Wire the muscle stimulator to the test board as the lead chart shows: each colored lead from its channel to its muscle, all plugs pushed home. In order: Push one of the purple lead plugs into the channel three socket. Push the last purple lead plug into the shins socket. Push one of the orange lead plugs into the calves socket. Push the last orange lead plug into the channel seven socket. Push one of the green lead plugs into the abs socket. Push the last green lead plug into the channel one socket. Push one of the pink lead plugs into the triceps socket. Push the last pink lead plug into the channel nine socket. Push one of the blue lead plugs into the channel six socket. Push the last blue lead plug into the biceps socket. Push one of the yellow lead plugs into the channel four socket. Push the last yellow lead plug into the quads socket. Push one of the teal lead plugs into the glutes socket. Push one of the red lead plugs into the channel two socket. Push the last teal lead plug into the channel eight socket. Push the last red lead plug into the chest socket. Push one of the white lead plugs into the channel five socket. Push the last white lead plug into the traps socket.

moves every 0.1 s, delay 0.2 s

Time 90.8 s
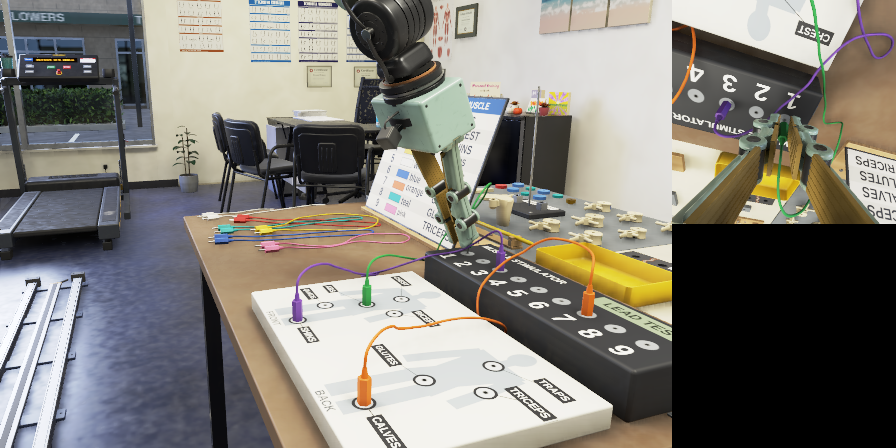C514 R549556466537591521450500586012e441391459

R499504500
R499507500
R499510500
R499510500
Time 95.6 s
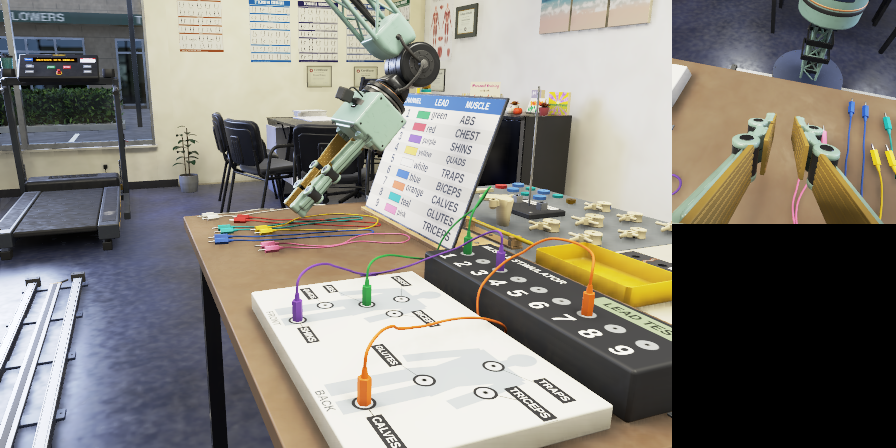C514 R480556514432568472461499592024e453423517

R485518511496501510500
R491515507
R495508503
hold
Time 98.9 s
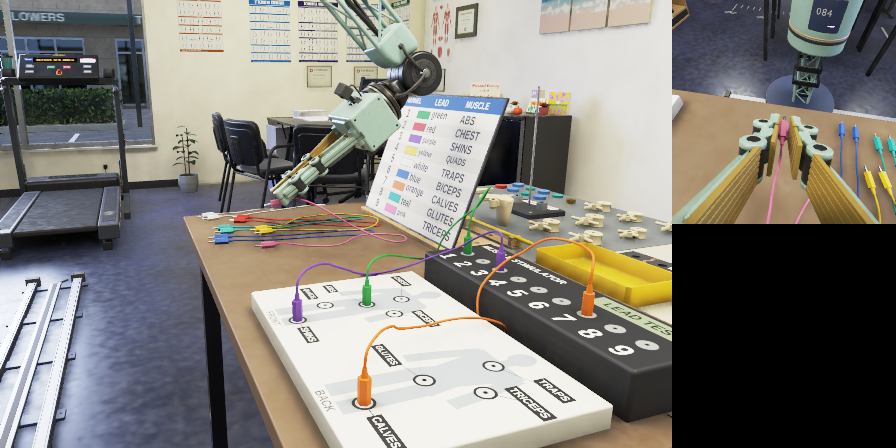C514 R478544508430566473464500593012e450412511

R521481454504499487500
R522487453504499487500
R522492453504499486500
R522495453504500486500
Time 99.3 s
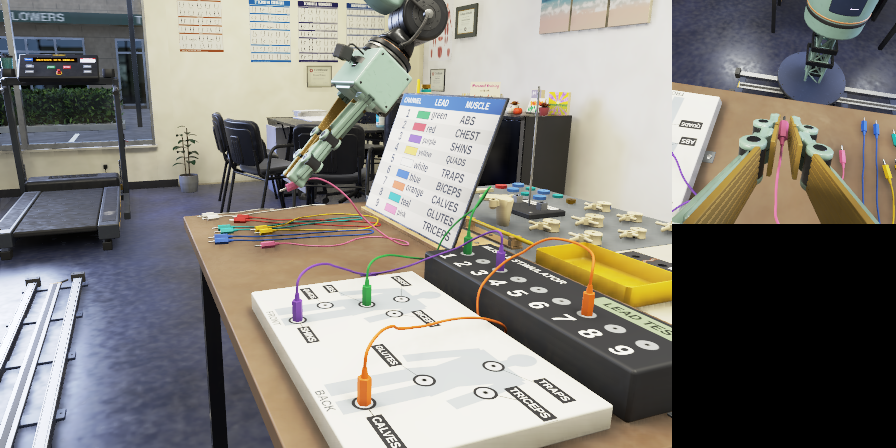C514 R486536489442579479464499593012e444395496

R521496452504500486500
R521496452504499485500
R521496452504499485500
R521496452504500485500
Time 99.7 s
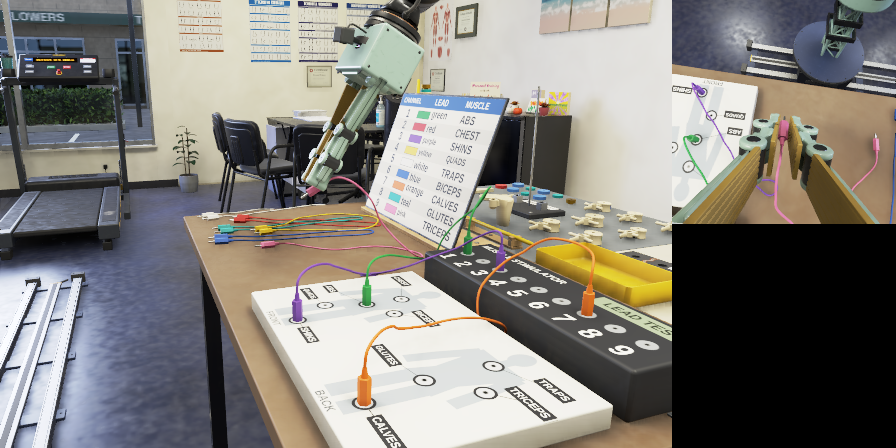C514 R495534469457589485465499594012e438386481

R521497452504500486500
R520497452505500486500
R520497452504500485500
R520498451504500485500
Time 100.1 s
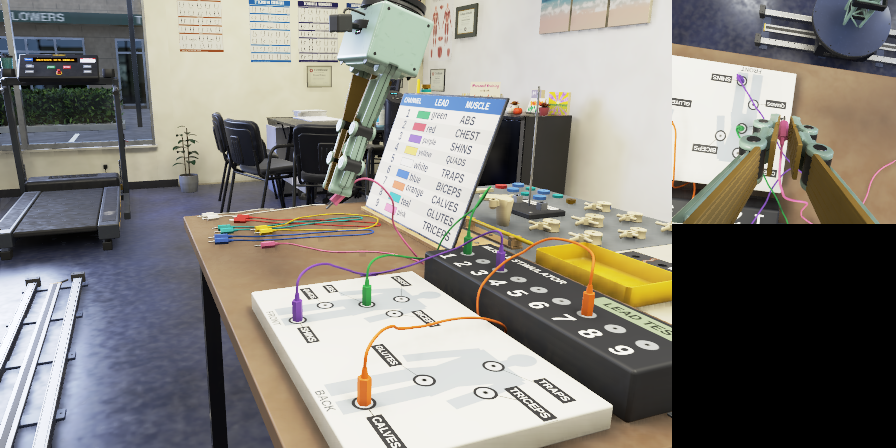C514 R503532450474596491465499594012e433379466

R520498452504500485500
R521499451504500485500
R520498451504500485500
R520499452505500486500
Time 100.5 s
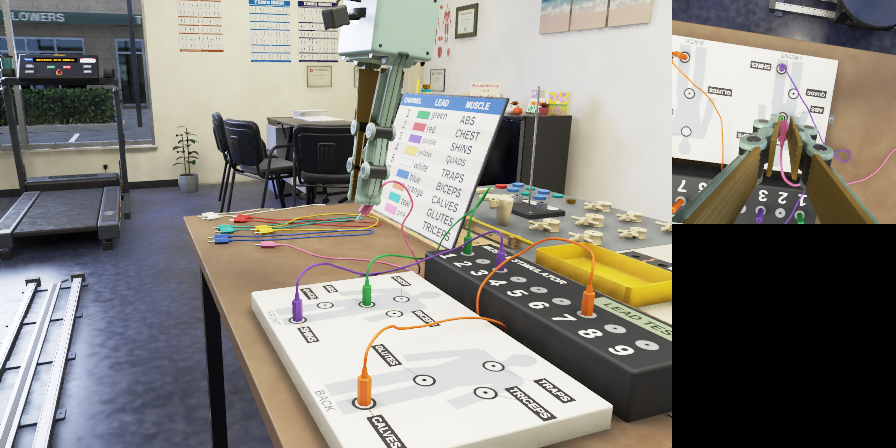C514 R512532429493600498465500594012e427374451

R520500452505500486500
R520501451504500485500
R520501451504501485500
R520502451505501485500
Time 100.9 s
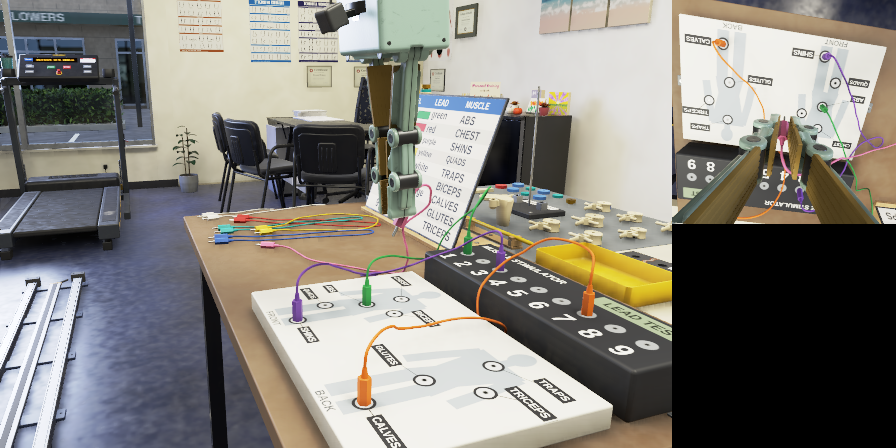C514 R520531409511599505465499594012e423375436

R520507452505501485500
R520512452505500485500
R518521456505500485500
R516529460505501485500
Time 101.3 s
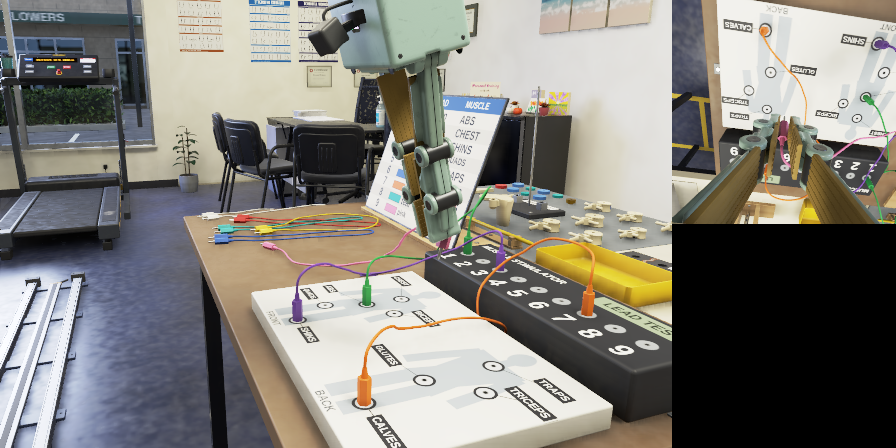C514 R528534390529595512465499594012e421380421

R511539471504501486500
R506543481503501487500
R503541491502501491500
R500534498501501495500
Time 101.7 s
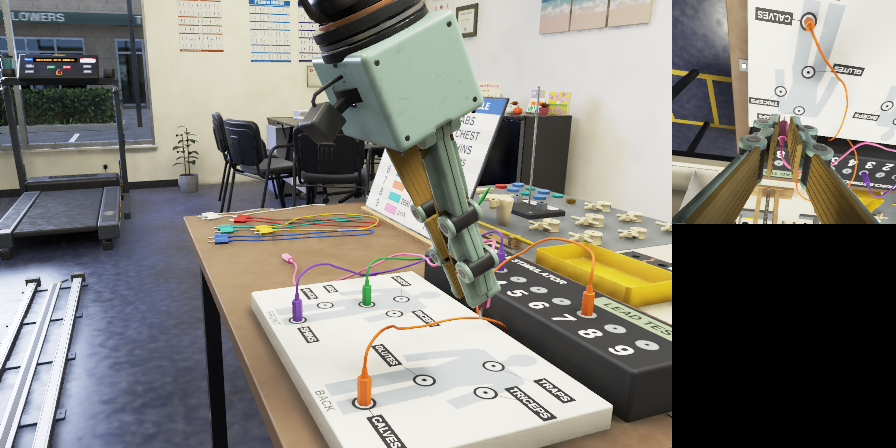C514 R533548376544588517465499594012e422392406

R500524501
R500516502
R500508501
hold
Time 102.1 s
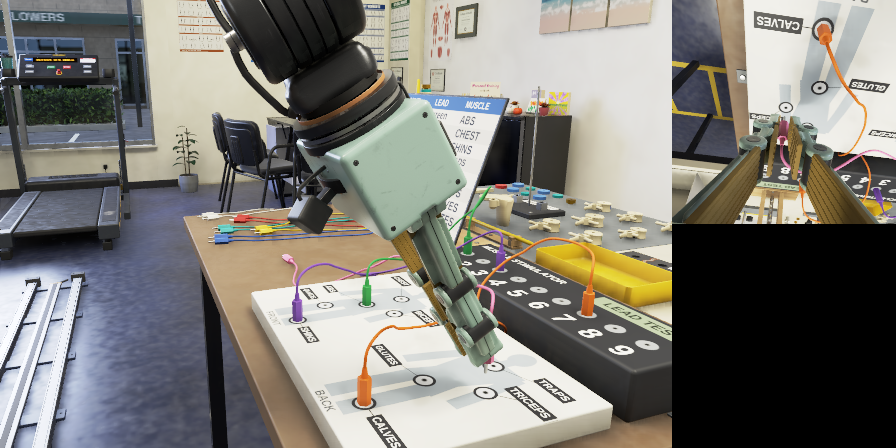C514 R533558376548586518466500594012e425398403

R500501501
hold
hold
hold
R501503501
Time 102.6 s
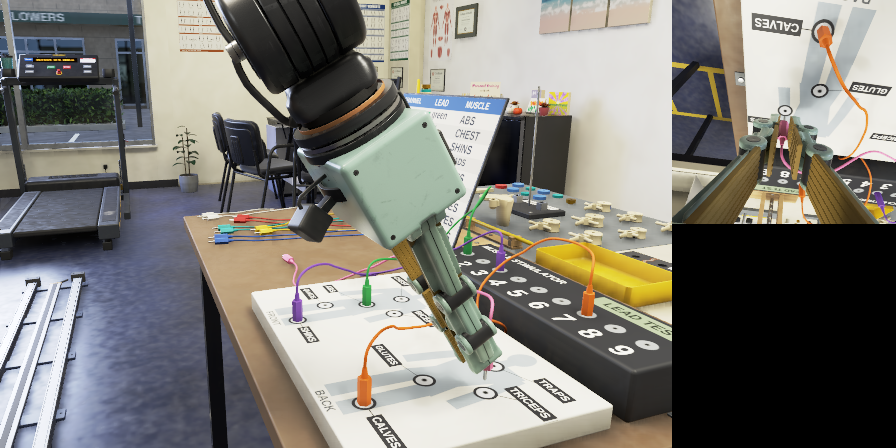C514 R533559376548586518466500594012e425399403

R501506501
R501508501
R500507500
R500506500
R500505500
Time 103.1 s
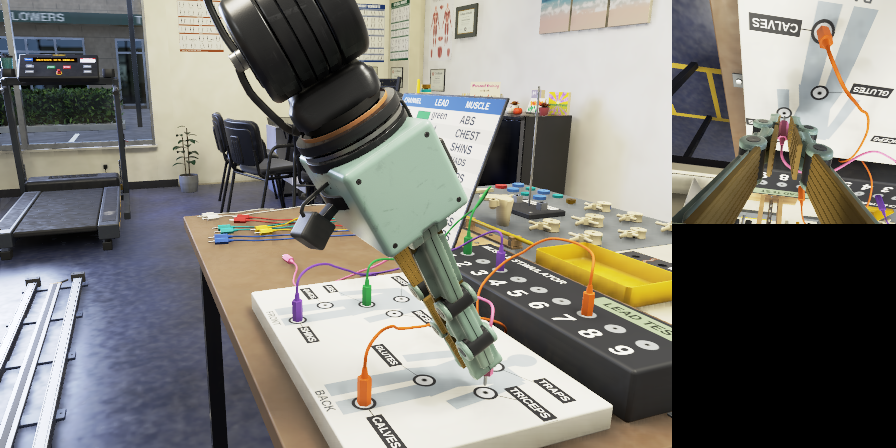C514 R533562376548586518466500594012e426401402

R500504500
R500504500
R500504500
R500503500500500500500
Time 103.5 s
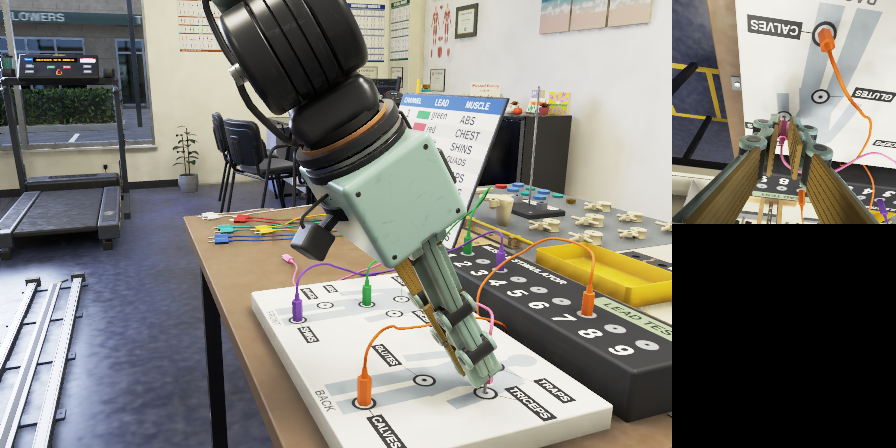C514 R533563376548586518466500594012e427402402

hold
hold
R500505500
R500507500
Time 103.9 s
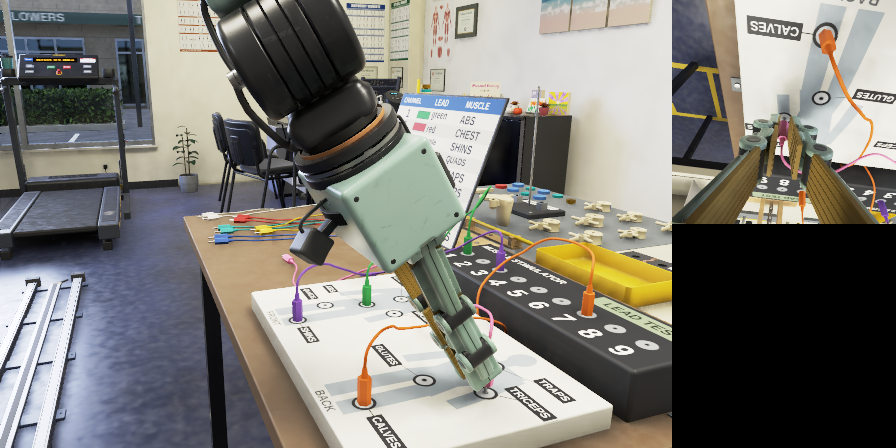C514 R533564376549586518466500594012e427402402

R499510500
R499510500
R499511500
R499511500
